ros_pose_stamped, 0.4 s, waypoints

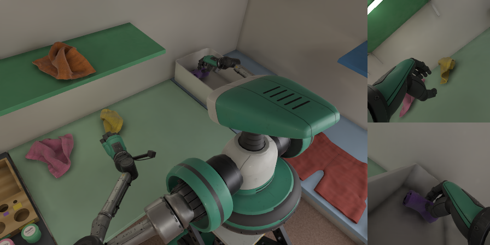R 705 -475 89, 40 5 -92, 91 8 40, 5, tips 12 41 122, 21 60 125, 4 63 126, -13 57 122, -28 58 109. L 514 204 100, 56 -11 -82, -81 13 -57, 44, tips 15 -17 124, 21 -76 126, 4 -76 126, -13 -76 122, -28 -78 109. Base. Camera -160 515 1015, 48 -50 -72, -65 -76 9
right_pose: {position: {x: 0.7050, y: -0.4749, z: 0.0888}, orientation: {x: 0.658, y: 0.725, z: 0.156, w: 0.131}}
right_gripper: {position: 0.0054}
right_thumb: {thumb_x: 0.0120, thumb_y: 0.0412, thumb_z: 0.1219}
right_index: {index_x: 0.0207, index_y: 0.0605, index_z: 0.1254}
right_middle: {middle_x: 0.0038, middle_y: 0.0629, middle_z: 0.1258}
right_ring: {ring_x: -0.0130, ring_y: 0.0568, ring_z: 0.1216}
right_little: {little_x: -0.0280, little_y: 0.0582, little_z: 0.1087}
left_pose: {position: {x: 0.5136, y: 0.2041, z: 0.1003}, orientation: {x: -0.617, y: 0.727, z: -0.235, w: 0.188}}
left_gripper: {position: 0.0442}
left_thumb: {thumb_x: 0.0153, thumb_y: -0.0171, thumb_z: 0.1242}
left_index: {index_x: 0.0211, index_y: -0.0763, index_z: 0.1256}
left_middle: {middle_x: 0.0038, middle_y: -0.0764, middle_z: 0.1255}
left_ring: {ring_x: -0.0129, ring_y: -0.0765, ring_z: 0.1216}
left_little: {little_x: -0.0276, little_y: -0.0783, little_z: 0.1091}
base: {forward: 0.0000, left: 0.0000, turn_left: 0.000}

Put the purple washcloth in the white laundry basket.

right_pose: {position: {x: 0.6865, y: -0.4757, z: 0.0698}, orientation: {x: 0.658, y: 0.728, z: 0.147, w: 0.124}}
right_gripper: {position: 0.0000}
right_thumb: {thumb_x: 0.0169, thumb_y: 0.0557, thumb_z: 0.1162}
right_index: {index_x: 0.0203, index_y: 0.0498, index_z: 0.1217}
right_middle: {middle_x: 0.0041, middle_y: 0.0556, middle_z: 0.1226}
right_ring: {ring_x: -0.0128, ring_y: 0.0558, ring_z: 0.1212}
right_little: {little_x: -0.0280, little_y: 0.0586, little_z: 0.1088}
left_pose: {position: {x: 0.5136, y: 0.2042, z: 0.1002}, orientation: {x: -0.617, y: 0.727, z: -0.235, w: 0.188}}
left_gripper: {position: 0.0445}
left_thumb: {thumb_x: 0.0154, thumb_y: -0.0169, thumb_z: 0.1242}
left_index: {index_x: 0.0211, index_y: -0.0764, index_z: 0.1256}
left_middle: {middle_x: 0.0038, middle_y: -0.0765, middle_z: 0.1255}
left_ring: {ring_x: -0.0129, ring_y: -0.0762, ring_z: 0.1216}
left_little: {little_x: -0.0276, little_y: -0.0785, little_z: 0.1091}
base: {forward: -0.0001, left: 0.0000, turn_left: 0.000}
